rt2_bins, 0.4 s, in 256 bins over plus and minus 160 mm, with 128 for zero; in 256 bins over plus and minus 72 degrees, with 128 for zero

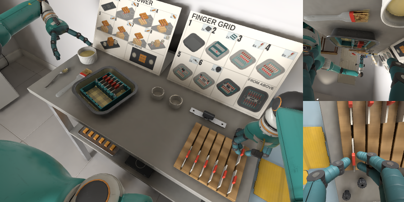R 387 -567 56, 1 1 -100, 25 97 1, 11, tips 0 -15 145, 12 14 147, -12 14 147. L 604 164 123, -41 -77 -49, 90 -44 -6, 126, tips 0 75 146, 12 -73 146, -12 -73 146. Camera 68 -328 594, 61 15 -78, 29 -96 4

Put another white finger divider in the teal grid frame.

0 128 128 127 128 128 128 255 128 129 128 128 123 128 128 124 128 128 128 128 128 128 128 0 128 128 128 128 128 128 128 128 128
